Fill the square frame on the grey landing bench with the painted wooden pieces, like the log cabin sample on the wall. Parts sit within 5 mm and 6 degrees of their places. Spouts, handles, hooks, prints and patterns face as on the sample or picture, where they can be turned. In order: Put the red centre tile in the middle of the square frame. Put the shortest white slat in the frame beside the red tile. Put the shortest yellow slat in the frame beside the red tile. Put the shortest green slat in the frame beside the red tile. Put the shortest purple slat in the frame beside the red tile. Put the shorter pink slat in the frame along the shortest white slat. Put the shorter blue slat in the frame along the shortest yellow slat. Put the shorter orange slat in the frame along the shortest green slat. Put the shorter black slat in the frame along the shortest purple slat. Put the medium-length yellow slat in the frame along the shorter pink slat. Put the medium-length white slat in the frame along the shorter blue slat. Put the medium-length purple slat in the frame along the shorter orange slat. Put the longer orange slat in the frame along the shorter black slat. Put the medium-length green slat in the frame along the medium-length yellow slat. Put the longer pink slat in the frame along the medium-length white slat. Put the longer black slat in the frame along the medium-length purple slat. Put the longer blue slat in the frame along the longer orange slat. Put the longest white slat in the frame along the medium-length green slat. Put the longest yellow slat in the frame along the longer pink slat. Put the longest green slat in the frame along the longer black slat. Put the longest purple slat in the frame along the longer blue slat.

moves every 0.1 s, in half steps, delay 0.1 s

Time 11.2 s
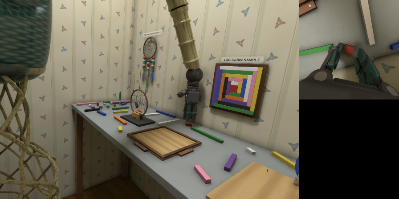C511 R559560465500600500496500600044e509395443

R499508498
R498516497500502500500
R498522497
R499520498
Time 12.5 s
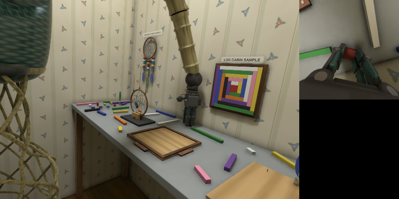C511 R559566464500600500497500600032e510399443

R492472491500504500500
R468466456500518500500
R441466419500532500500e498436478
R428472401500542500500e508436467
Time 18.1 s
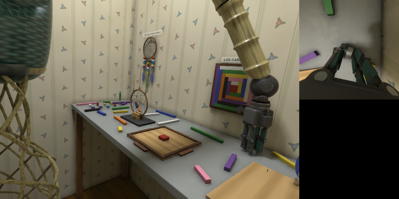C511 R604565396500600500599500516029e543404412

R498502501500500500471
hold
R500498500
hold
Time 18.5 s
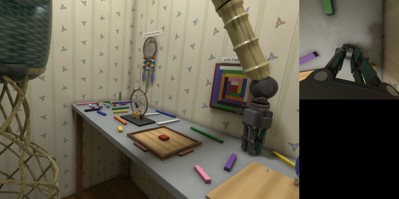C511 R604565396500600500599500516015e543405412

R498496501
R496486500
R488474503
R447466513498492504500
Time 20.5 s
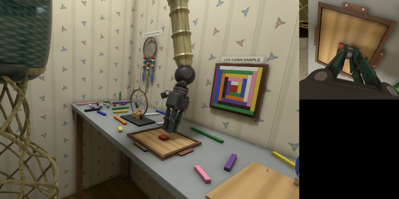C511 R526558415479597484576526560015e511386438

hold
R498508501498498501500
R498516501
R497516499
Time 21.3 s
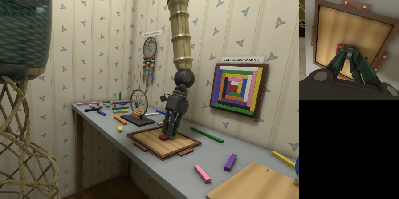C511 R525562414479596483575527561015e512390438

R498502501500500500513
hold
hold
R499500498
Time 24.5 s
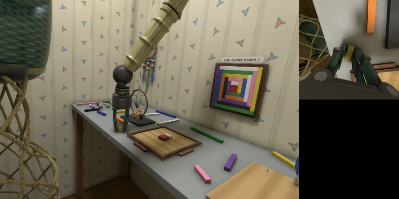C511 R471565429499600500597501523028e534404424

hold
hold
R500498500
R502486499500502500500
R510472494500506500500e503466486
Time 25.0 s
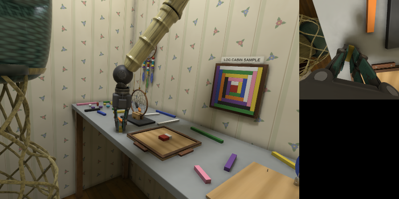C511 R471565429499600500597501523015e534403423

R546464479505522504500e514444461
R580464463507542507500e533432428
R596472453508554509500e551442403
R597480455507558512500e558462387
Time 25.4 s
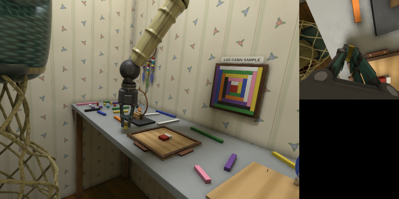C511 R483557423496600504600504501015e541391409

R589488457506558513500e565482372
R584492461506558513500e567496356
R584496461506558513500
R589498458504558514500
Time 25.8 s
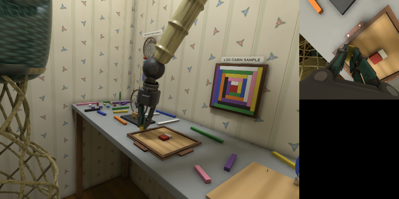C511 R503555414489599512590515459015e555389378

R591504456502554515500
R592508458502550515500
R569512467502536511500
R543516478500522507500
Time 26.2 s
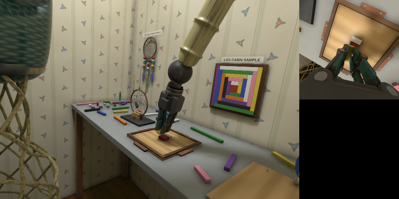C511 R522556405483597520565526429015e560389357

R520512490
hold
R498500501499500498500
hold
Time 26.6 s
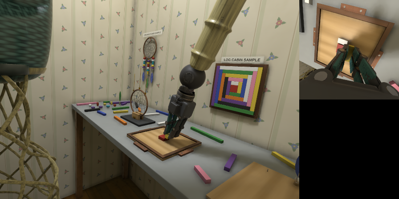C511 R527558403483596521560527425015e560390357

hold
R500506504
R501514509
R499514510
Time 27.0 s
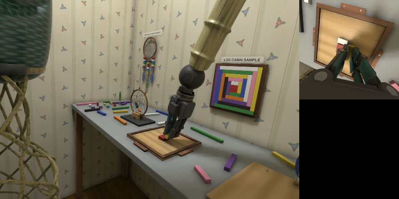C511 R527559403483596520560527425015e561391357

R496512509
R496508505502502499500
R498506504
R498504501
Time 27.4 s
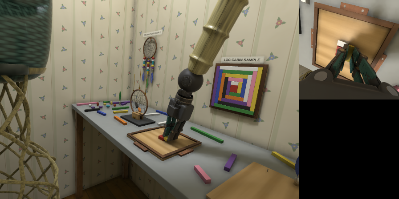C511 R526562405483596521560527424015e562395356

R500502500500498500513
hold
hold
hold
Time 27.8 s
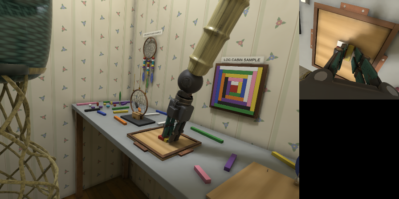C511 R526562405483596521560527425029e562395356

hold
R497488502
R493472504500496500500
R470454520504474495500
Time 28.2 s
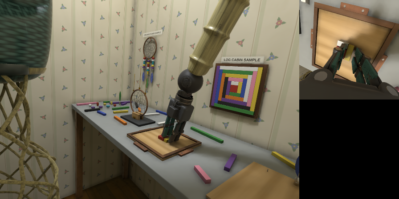C511 R526561405483596521560527425029e561392357

R443444542507448489500
R430446554509436485500
R428456558509434485500
R430466559508432486500
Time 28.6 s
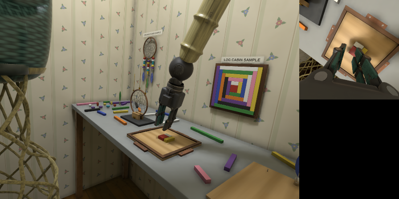C511 R514550414484597520586524454029e554382371

R435472558508432486500e445462613
R438478559508430486500
R441482557508432486500
R443486556509432488500
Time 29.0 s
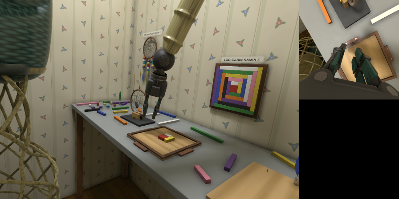C511 R500544427485597518599514505029e541374395

R446488557509432488500
R448490557508430486500
R448492557508430486500
R450492556508430486500
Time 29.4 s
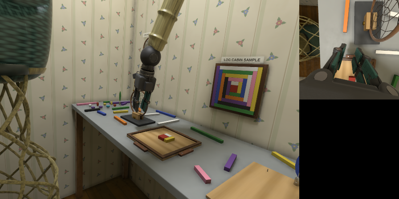C511 R489542439486598516584503554029e524370416

R453494554509430488500
R456496555507430489500
R458498554506430487500
R459498556506430487500
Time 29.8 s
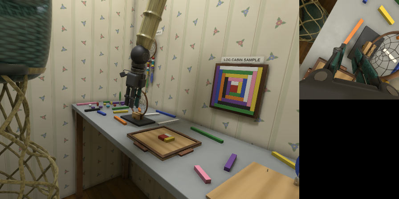C511 R480541449487598515551494586029e510367427

R459498556507430489500
R461500554505432490500
R462500553505430490500
R462502556507430489500
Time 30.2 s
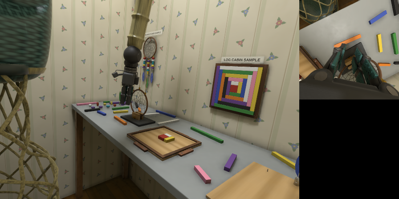C511 R470541462489599513493487599029e488365441

R462502556507430489500
R463504555504430488500
R466504556505430490500
R466504556504430491500
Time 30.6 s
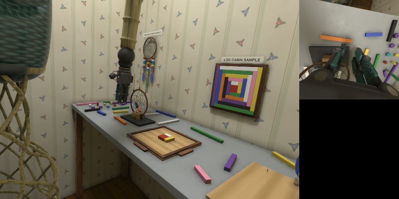C511 R462542474491599512442486580029e474367448

R466504556504430491500
R467506558504432491500
R467506560505430490500
R467506560505430492500e489520513
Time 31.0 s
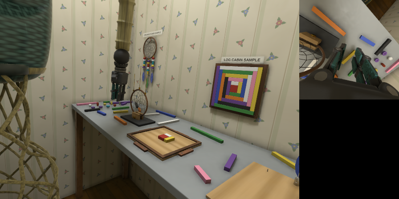C511 R455543487492599510409489540029e466370452

R466506560505430492500e506526510
R468508559505430492500e512530512
R469508561504428491500
R469510564502430492500
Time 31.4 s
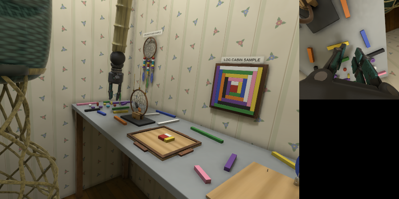C511 R448544500493599509401495487029e468376454

R467510565503430493500
R468510566503428493500
R470512565503430493500
R469512568503430493500
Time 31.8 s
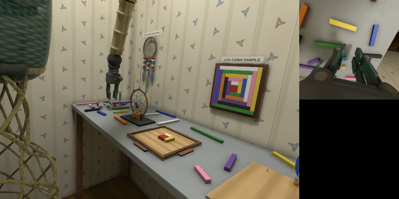C511 R441547514495600507422500438029e475387457

R468514571502430496500
R469514573502430496500
R470516574504428495500
R467518576504430495500
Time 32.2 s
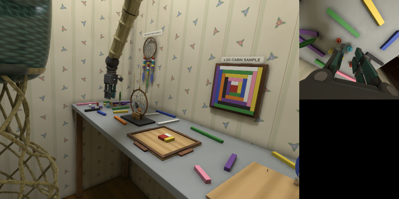C511 R435550530495600506464503407029e481404460

R466518579504430495500
R467520584504430495500e487594517
R469522587505430497500e479596515
R473526589503434498500e459596518
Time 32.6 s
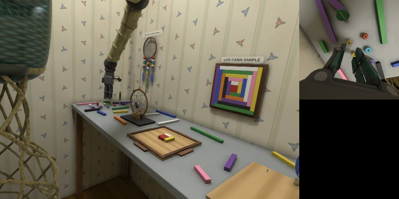C511 R428554547495600505516505401029e478424464

R473524589505438497500
R477522573505452497500
R485516549503468498500
R491508524
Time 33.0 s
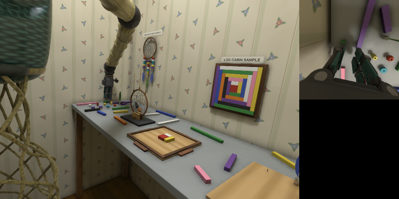C511 R424559564495600504554506416029e467441467

R498502508503496501500
hold
R498500501502500499500
hold
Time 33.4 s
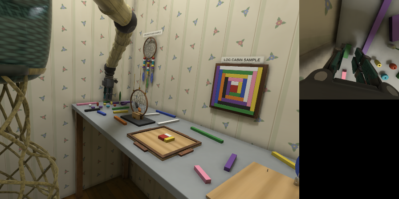C511 R423560566495600505557507418029e466442467

R497506499
R496512500
R493518500
R493520500
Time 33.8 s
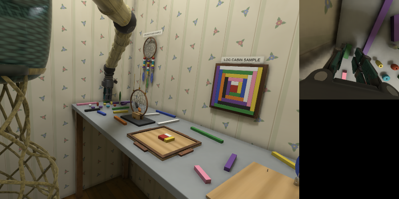C511 R422561566495600505557507418029e464444467

R497518499
R500510500502500499500
R500504500
R500502500500500500471
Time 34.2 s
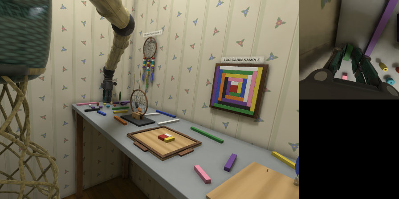C511 R422565566495600505557507418029e463446467

hold
R500500500
hold
hold
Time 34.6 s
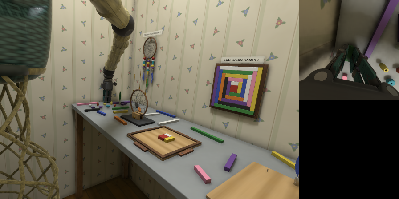C511 R422565566495600505557507418016e463446467

R501488497e512494497
R505472492
R518458464500506500500
R527452425500514500500
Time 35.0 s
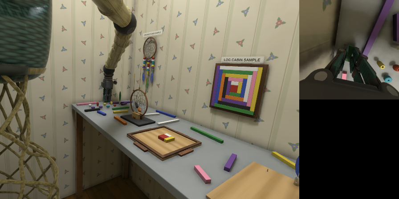C511 R423560563496600506556507417016e469440466

R537452400502520499500
R543456387501524497500e563376476
R546466380501528495500e544380473
R547476378500532493500e522388475
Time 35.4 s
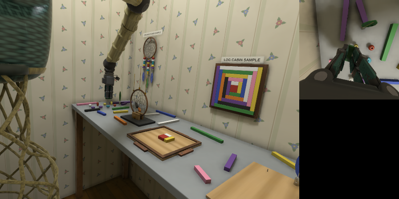C511 R432551540499600509541509409016e482412461

R551486375503534493500e500390477
R556492377505536492500e475396482
R556498381505538492500e452404487
R553502391505536492500e429418494
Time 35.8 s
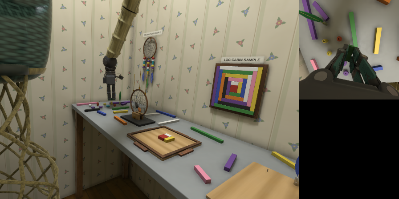C511 R443549514507599513516512402016e477389457

R551504399506534494500e417434499
R549506407506532494500e462462495
R545508412506528494500e549496484
R546510414507528496500e604516474
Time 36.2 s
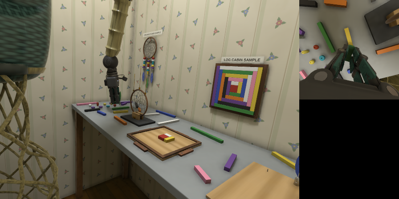C511 R453550494515598516494517402016e472380455

R557512405511534498500e624526464
R563512391512538497500e630534456
R564512386512538497500
R567512387512538497500
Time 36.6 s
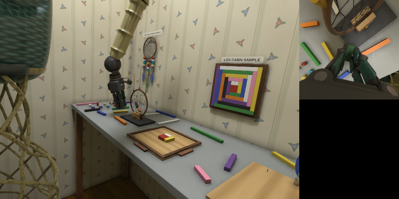C511 R466552472521596520469526408016e500387446

R568514386512538500500
R569514387511536503500
R571512389509534504500
R572510388508532505500
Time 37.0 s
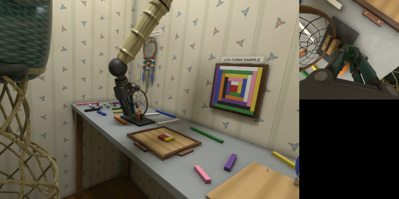C511 R482555447525594521445532423016e528397428

R573508390506530506500
R573508390506528506500
R576508390506524506500
R575506393505518504500e573512362
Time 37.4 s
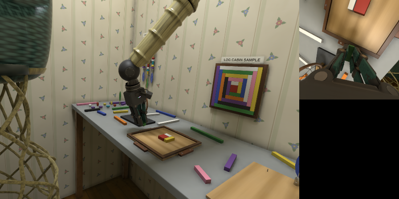C511 R498557423525594521429533438016e550403399

R573504397503510501500e556498372
R568504407e541494383
R550502432e534502390
R531502458e526508412
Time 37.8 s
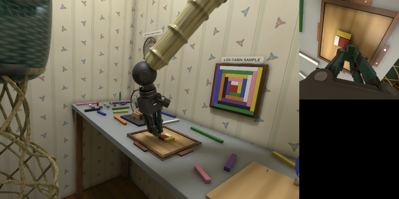C511 R512558405525594522426533441016e559402378

R515502482e513508452
hold
hold
hold
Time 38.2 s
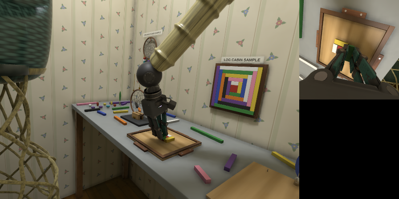C511 R514558402526594521426533441016e562404365

hold
hold
R500508504
R501516509500502500500
